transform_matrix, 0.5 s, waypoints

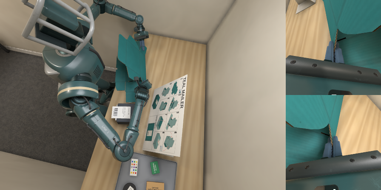R 401 -66 837, 25 75 -61, 80 19 57, 2. L 451 230 837, -1 -80 -60, -70 43 -57, 2. Base. Camera 269 -506 1655, 12 39 -92, 98 -19 4
right matrix: -0.539 0.804 0.252 0.401 0.630 0.187 0.754 -0.066 0.558 0.565 -0.607 0.837; gripper: 0.002
left matrix: -0.719 -0.695 -0.007 0.451 -0.413 0.435 -0.800 0.230 0.559 -0.572 -0.600 0.837; gripper: 0.002
base: 0.000 0.000 0.000

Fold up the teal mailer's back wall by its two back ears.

right matrix: 0.019 0.977 0.211 0.415 0.572 -0.184 0.800 -0.068 0.820 0.106 -0.562 0.845; gripper: 0.000
left matrix: -0.176 -0.982 -0.065 0.466 -0.545 0.152 -0.825 0.225 0.820 -0.109 -0.562 0.843; gripper: 0.000
